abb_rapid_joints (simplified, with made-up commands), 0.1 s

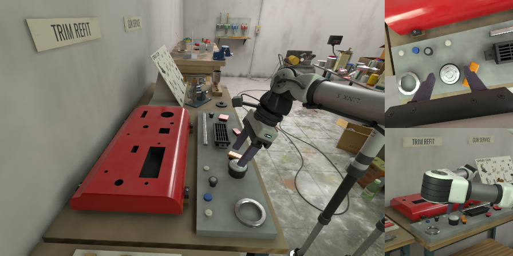R joints -75 99 88 138 104 77 -71, 644 37 936, 38 3 -93, 8 -100 0, 65. Torso joints 634. Base. Camera 752 481 1275, 6 -86 -51, -100 -8 3
MoveAbsJ [-75.2,98.7,87.9,138.2,103.6,76.8,-70.8], v10, fine, tool0;
g_MoveTo 64.7;
Set_torso [634.3];
Set_base [0.0,0.0,0.0];

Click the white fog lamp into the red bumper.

MoveAbsJ [-75.3,98.1,89.1,138.4,105.5,76.2,-71.1], v50, fine, tool0;
